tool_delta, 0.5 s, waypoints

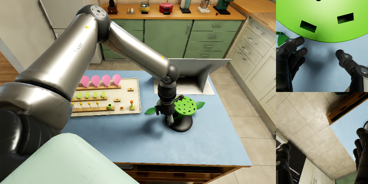R 539 235 54, 0 100 0, -83 0 55, 126, tips 0 -75 145, 23 74 147, 0 74 147, -23 74 147. L 144 623 382, 12 99 4, 38 -1 -93, 57, tips 0 37 148, 23 -42 150, 0 -37 150, -23 -43 150. Base. Head 34 48. Camera 716, 0 74 67, 100 0 0

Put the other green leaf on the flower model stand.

R500501500500500500500 L500499500500500500569t500537498i500440479m500464497r500440479 B500500500 E500500
